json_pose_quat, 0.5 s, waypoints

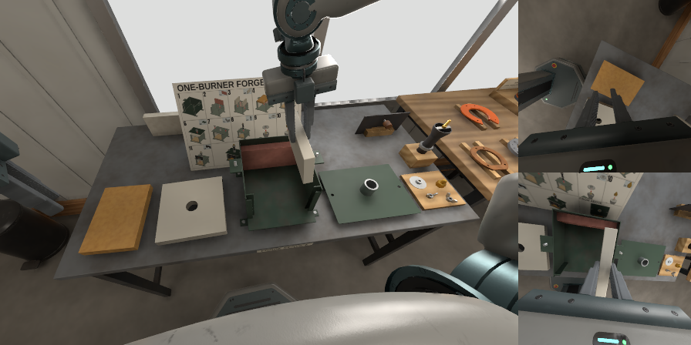R 470 -180 1009, -1 -17 -98, -5 -98 17, 24. L 400 363 984, 1 0 -100, 86 50 0, 29. Base. Camera 127 -13 1348, 59 -11 -80, -19 -98 0
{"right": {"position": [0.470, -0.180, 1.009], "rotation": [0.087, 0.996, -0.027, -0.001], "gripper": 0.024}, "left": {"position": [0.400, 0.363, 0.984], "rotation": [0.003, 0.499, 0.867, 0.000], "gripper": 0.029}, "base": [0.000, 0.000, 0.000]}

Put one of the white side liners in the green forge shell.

{"right": {"position": [0.472, -0.181, 0.914], "rotation": [0.088, 0.996, -0.027, -0.001], "gripper": 0.001}}
